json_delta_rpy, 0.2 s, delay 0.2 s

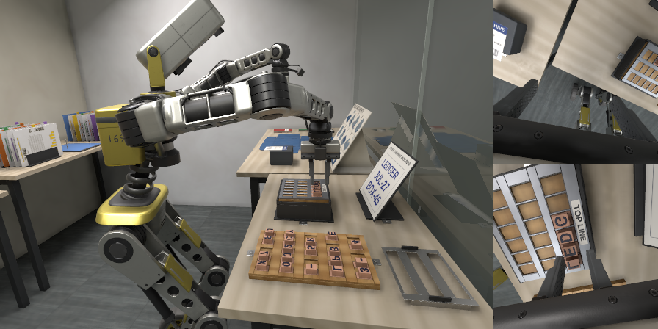R 511 -60 872, 1 0 -100, 97 -23 1, 33. L 447 276 1067, 0 0 -100, 0 -100 0, 110. Base. Camera 275 -892 1183, 2 96 -28, 100 -3 -5

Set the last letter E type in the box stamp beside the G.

{"right": {"position": {"x": -3.2, "y": -41.3, "z": -14.8}}}
